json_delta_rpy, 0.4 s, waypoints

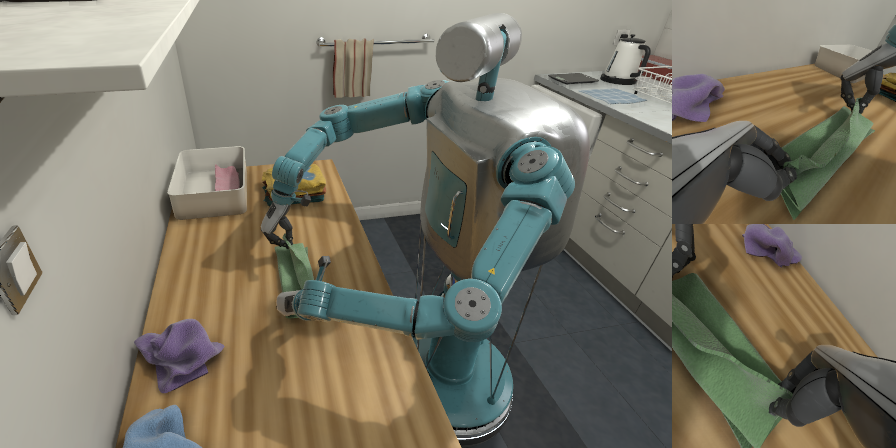R 546 -119 50, -37 -5 -93, 92 13 -37, 0, tips 15 38 124, 21 48 125, 5 48 125. L 531 123 46, -45 -55 -70, -89 36 29, 0, tips 19 -48 121, 21 -57 125, 5 -51 122. Base. Camera 625 849 772, -19 -81 -56, -97 22 0

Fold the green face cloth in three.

{"right": {"position": {"x": 7.0, "y": 0.5, "z": -10.3}, "rotation": {"roll": -1.5, "pitch": 9.3, "yaw": -0.1}, "thumb": {"thumb_x": 5.9, "thumb_y": 40.2, "thumb_z": -22.6}, "index": {"index_x": -3.0, "index_y": -25.9, "index_z": -14.4}, "middle": {"middle_x": 0.9, "middle_y": -13.7, "middle_z": -8.1}}, "left": {"position": {"x": 6.9, "y": -0.4, "z": -6.7}, "rotation": {"roll": -1.0, "pitch": 6.6, "yaw": -6.1}, "thumb": {"thumb_x": 1.8, "thumb_y": -26.3, "thumb_z": -16.1}, "index": {"index_x": -1.7, "index_y": 24.7, "index_z": -12.2}, "middle": {"middle_x": 0.1, "middle_y": 6.8, "middle_z": -3.7}}, "base": {"forward": 0.0, "left": -0.1, "turn_left": 0.0}}
